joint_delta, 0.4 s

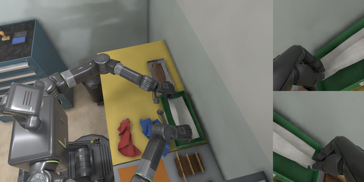R joints 99 28 -94 79 -127 62 -117, 682 -119 99, 14 0 -99, 99 -2 14, 0, tips 15 40 126, 21 53 126, 3 49 127, -12 47 122, -28 49 109. L joints 88 27 -78 78 45 -67 55, 687 118 90, 14 0 -99, -99 2 -14, 0, tips 15 -40 125, 22 -52 126, 4 -51 125, -12 -47 121, -27 -48 110. Torso joints 211. Base. Camera 431 -357 1037, 7 51 -86, 97 -23 -6

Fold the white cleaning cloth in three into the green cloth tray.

Rt502523492i499489496m501494497r500501499l500500500 Lt502482494i499510496m500504498r500499500l500500500 B500500500
